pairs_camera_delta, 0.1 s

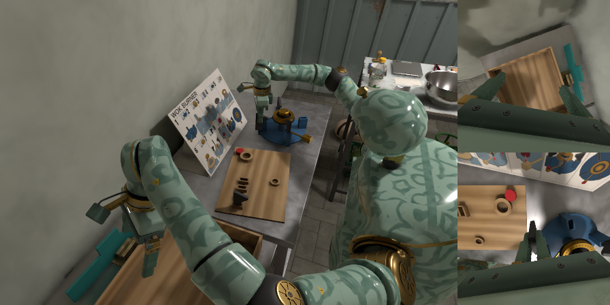R 132 -143 1178, 2 77 64, -1 -64 77, 10. L -185 192 565, -24 85 46, -56 -51 65, 110. Base. Camera 815, -3 -76 -65

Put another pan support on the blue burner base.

R: position x=+15 y=-37 z=+36 rotation rx=+0.6 ry=-1.8 rz=-1.8 grip=-10 | L: position x=+0 y=+0 z=+0 | base forward=+0 left=+0 turn_left=+0.0
